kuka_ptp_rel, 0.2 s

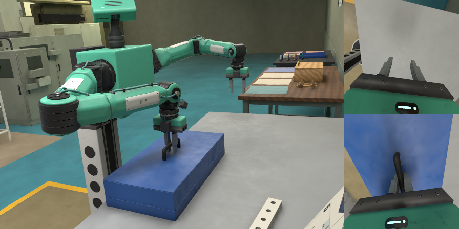R joints 81 64 -87 132 84 -89 -21, 420 -267 109, -1 0 -100, 100 -2 -1, 14. L joints 114 71 -114 112 -83 87 -50, 508 404 179, -1 0 -100, 100 0 -1, 50. Torso joints 678. Base. Camera 871 -1184 526, -42 87 -27, 91 41 -7

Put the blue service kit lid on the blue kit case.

R: PTP_REL {A1 0.44, A2 0.03, A3 0.42, A4 0.20, A5 0.57, A6 -0.45, A7 0.25}
R: GRIP(6.9)
L: PTP_REL {A1 0.02, A2 0.11, A3 0.00, A4 0.11, A5 -0.04, A6 0.00, A7 0.01}
